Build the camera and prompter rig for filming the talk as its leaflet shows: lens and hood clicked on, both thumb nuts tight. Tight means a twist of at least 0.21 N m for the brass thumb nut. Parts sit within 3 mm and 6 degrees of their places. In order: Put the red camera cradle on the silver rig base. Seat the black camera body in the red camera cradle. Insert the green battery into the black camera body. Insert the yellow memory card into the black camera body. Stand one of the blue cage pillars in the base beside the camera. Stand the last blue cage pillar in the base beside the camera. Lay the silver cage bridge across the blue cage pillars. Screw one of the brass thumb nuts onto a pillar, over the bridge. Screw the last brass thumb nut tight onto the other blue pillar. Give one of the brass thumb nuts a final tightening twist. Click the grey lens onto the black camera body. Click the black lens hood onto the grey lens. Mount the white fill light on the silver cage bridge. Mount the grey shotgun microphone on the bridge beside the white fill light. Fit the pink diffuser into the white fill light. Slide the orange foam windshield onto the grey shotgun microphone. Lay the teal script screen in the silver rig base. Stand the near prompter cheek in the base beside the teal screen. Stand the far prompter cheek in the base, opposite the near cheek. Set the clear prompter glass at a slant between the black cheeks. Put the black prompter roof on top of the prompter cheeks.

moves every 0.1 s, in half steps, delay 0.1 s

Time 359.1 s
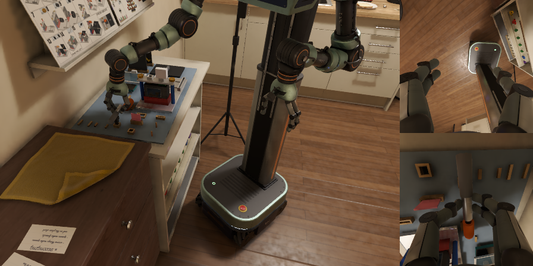C539 R418677501486599502403486518013t500486644i512516646m488516646e488598546 L573642443500600500434500575100t500560646i512442647m488442647e635603488

R509464558
R514452572
R522442579498502499500
R529436578
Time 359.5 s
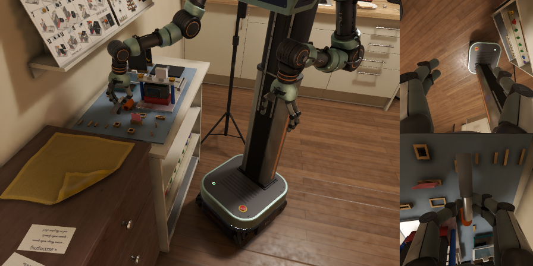C539 R419670512486599502403486518013t500486644i512516646m488516646e492602557 L573642443500600500434500575100t500560646i512442647m488442647e635603488

R534432574
R536432571499500502500
R541432569497502501500
R549434569
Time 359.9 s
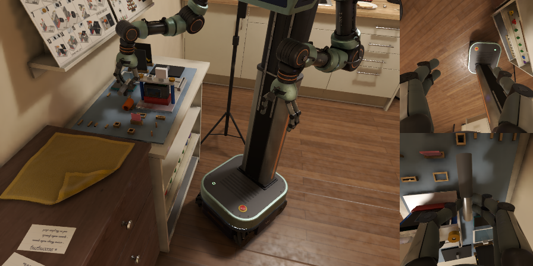C539 R427655530485599500403485519013t500486644i512516646m488516646e496601585 L573642443500600500434500575100t500560646i512442647m488442647e635603488

R558442565
R566452562
R570470555498500499500
R571486545
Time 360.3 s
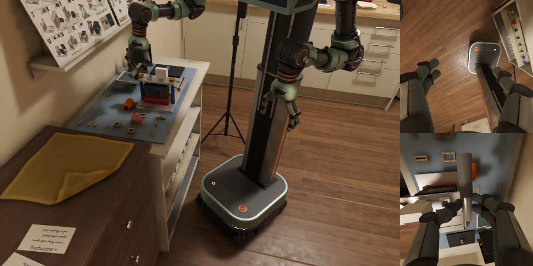C539 R438644542485599500403485519013t500486644i512516646m488516646e496593604 L573642443500600500434500575100t500560646i512442647m488442647e635603488

R557498530
R538504514
R518504505
hold
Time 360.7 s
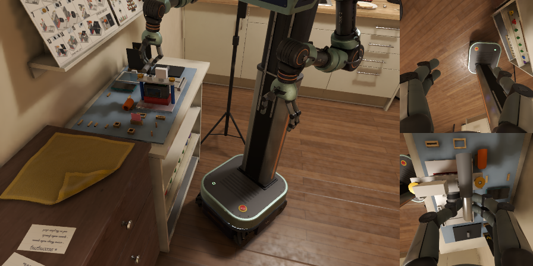C539 R450643549485599499403486519013t500486644i512516646m488516646e496581619 L573641443500600500434500575100t500560646i512442647m488442647e635603488

hold
hold
hold
hold
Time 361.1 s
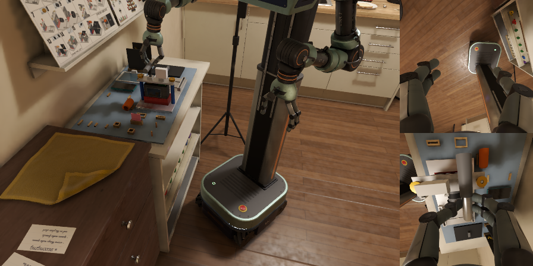C539 R450643549485599499403486520013t500486644i512516646m488516646e496581619 L573641443500600500434500575100t500560646i512442647m488442647e635603488

R503506502
R503514502497500501500
R503518502
R503518502
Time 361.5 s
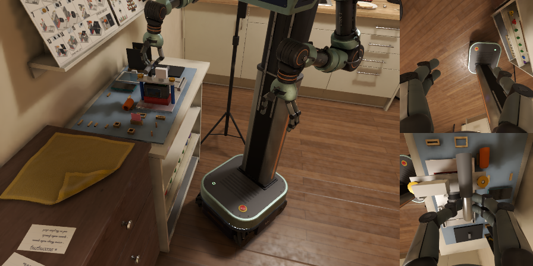C539 R450646549485599498403486520013t500486644i512516646m488516646e498582619 L573641443500600500434500575100t500560646i512442647m488442647e635603488

R503518499t500530482i500475488m500472486
R503514499
R503506499
hold
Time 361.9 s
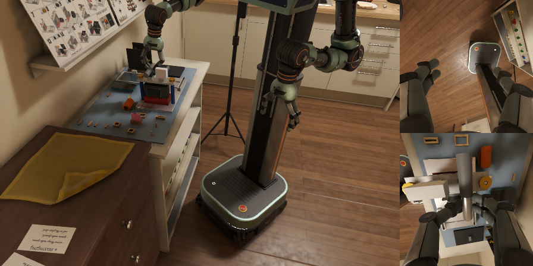C539 R450649549485599498403486520013t500486644i512516646m488516646e501585618 L573641443500600500434500575100t500560646i512442647m488442647e635603488

hold
Rt500524488i500481492m500479491
Rt500508497i500493498m500492498
R503498499t500499500i500501500m500501500
Rt500498500i500502500m500502500
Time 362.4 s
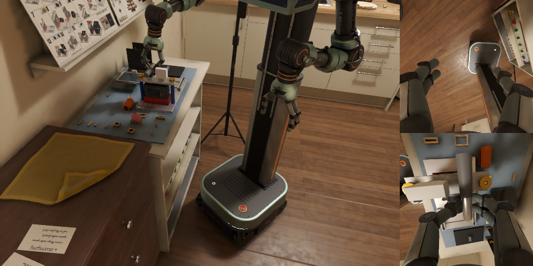C539 R450649549485599498403486520015t500485645i512517646m488516646e501585618 L573641443500600500434500575100t500560646i512442647m488442647e635603488

Rt500498500i500503500m500503500
R500496500t500498500i500503500m500503500
R502480501
R503464499t500501501i500497501m500496500
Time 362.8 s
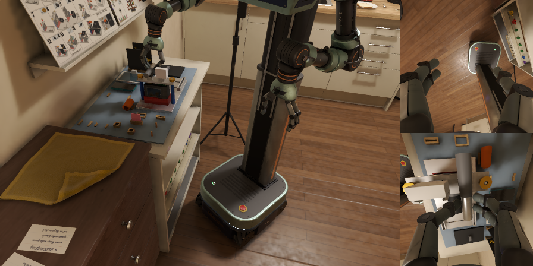C539 R451648549485599498403486520022t500482645i512520646m488520647e499583619 L573642443500600500434500575100t500560646i512442647m488442647e635603488

R496456491501492498500
R484456480503484499500t500502500i500496500
R468460459504468500500t500504499m500498499
R460466436504452500500t500501500i500498500m500499500
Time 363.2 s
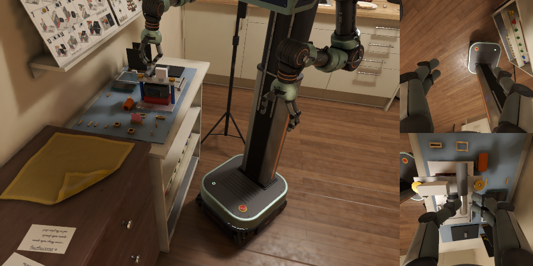C539 R447639545486599498401486507016t500484645i512517647m488516646e494584615 L573641443500600500434500575100t500560646i512442647m488442647e635603488

R466486421505442498500i500499500
R475510417505436498500
R491532419504432500500t500499500
R498546423505428503500
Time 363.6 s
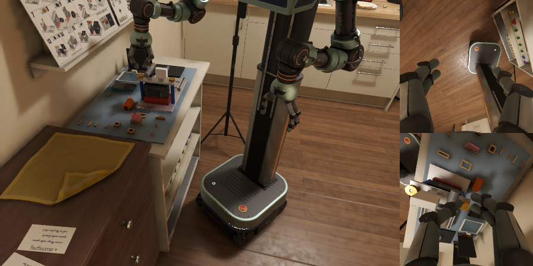C539 R441639530489599495406488468015t500484646i512516647m488515647e496598595 L572642443500600500434500575100t500560646i512442647m488442647e635603488

R500556427505424503500
R499564428503422502500
R494570433503424502500
R491572435503428504500
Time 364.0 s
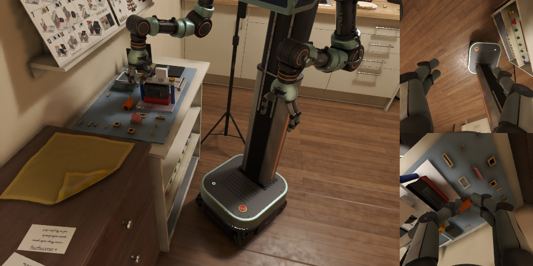C539 R441653514491599493438489423015t500483646i512516647m488515647e503606573 L573642443500600500434500575100t500560646i512442647m488442647e635603488

R489570441503438504500
R490564448501448503500
R493544464500466504500
R496526479498480503500
